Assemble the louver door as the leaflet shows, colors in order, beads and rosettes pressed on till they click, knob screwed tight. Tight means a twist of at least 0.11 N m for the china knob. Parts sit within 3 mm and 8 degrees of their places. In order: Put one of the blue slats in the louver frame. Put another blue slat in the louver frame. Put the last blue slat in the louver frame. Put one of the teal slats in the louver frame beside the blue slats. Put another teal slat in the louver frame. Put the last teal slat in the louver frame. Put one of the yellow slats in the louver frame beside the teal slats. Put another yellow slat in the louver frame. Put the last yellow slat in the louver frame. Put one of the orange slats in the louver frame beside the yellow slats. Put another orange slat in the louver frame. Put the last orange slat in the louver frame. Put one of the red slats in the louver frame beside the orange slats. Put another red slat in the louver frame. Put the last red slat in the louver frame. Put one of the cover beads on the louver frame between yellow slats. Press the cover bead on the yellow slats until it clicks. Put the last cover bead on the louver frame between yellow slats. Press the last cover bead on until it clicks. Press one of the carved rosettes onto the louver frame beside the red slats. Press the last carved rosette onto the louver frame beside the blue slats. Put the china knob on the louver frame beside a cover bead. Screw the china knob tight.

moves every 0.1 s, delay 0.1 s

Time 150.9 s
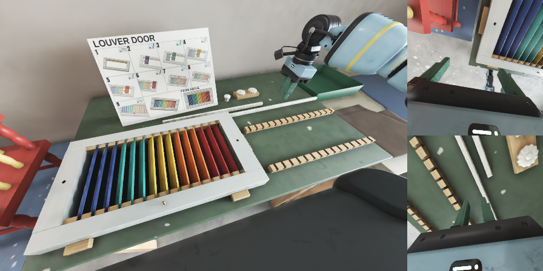C550 R584581372494600496486503599026e613530302 L401555259500600500596500527110e360526198

R521525519505485493500e494504504
R508523508502494497500
R501514503501498499500
hold
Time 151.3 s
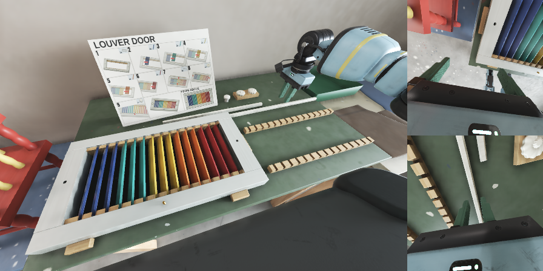C550 R590591377500600499472501596026e611533303 L401556259500600500596500527110e360526197

R500501500
hold
hold
hold
R499508500499501500500
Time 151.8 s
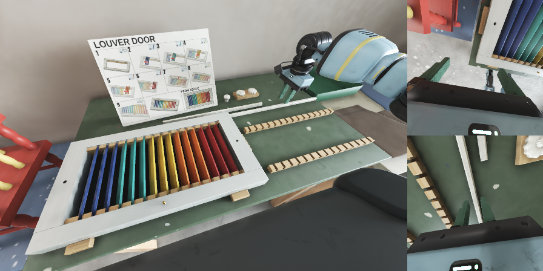C550 R590591377500600500472500596026e612533303 L401556259500600500596500527110e360526197

R498516500498501500500
R498518500
R499515500500500500474
R500508500
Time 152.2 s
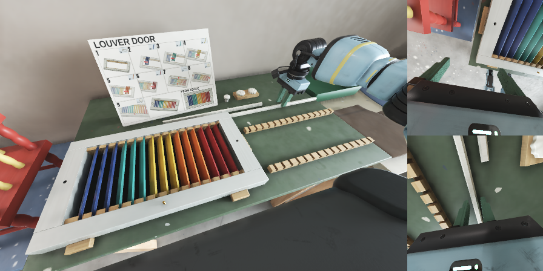C550 R589597377500600498473502596026e610535304 L401556259500600500596500527110e360526197

hold
R500500500
R500498500
R500487500
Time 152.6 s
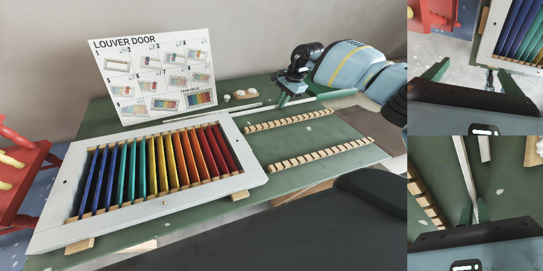C550 R589598377500600498473502596012e610536304 L401556259500600500596500527110e360526197

R499474498
R492461492
R483456485
R469469473
